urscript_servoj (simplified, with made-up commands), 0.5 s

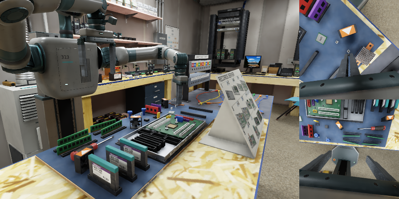R joints 109 19 -72 127 -61 97 -67, 361 -29 255, 0 0 -100, 0 -100 0, 128. L joints 116 77 -121 119 92 -82 92, 467 458 43, 0 0 -100, -78 62 0, 7. Torso joints 635. Camera 993 -475 325, -61 75 -24, 78 63 0
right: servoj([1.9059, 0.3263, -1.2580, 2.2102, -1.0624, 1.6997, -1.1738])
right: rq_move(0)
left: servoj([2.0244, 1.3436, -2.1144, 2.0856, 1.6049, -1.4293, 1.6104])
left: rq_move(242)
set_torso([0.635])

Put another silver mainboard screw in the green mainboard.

right: servoj([1.9053, 0.3266, -1.2583, 2.2097, -1.0630, 1.6999, -1.1747])
left: servoj([2.0414, 1.0830, -2.0752, 1.9358, 1.7398, -1.4148, 1.9951])
left: rq_move(255)
